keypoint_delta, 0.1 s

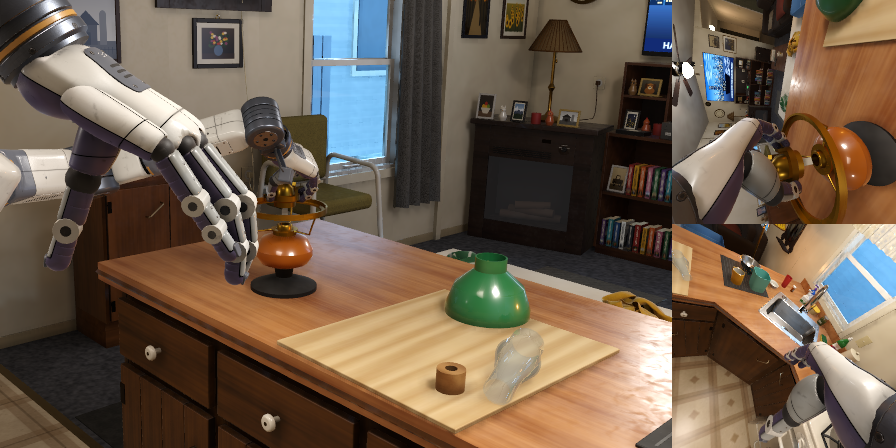R -119 155 505, 0 100 0, 100 0 2, 96, tips 15 -12 123, 21 106 124, 4 106 125, -13 107 122, -28 104 102. L -84 342 1549, -30 77 56, -88 0 -48, 52, tips 15 -12 124, 24 -77 125, 6 -80 125, -10 -43 56, -22 -42 50. Base. Camera 1449, 1 25 97, 100 -3 0

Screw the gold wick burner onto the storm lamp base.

R500500500 L500503498513498510487497495t501471494i498516497m500515497r499501501l500500500 B500500500
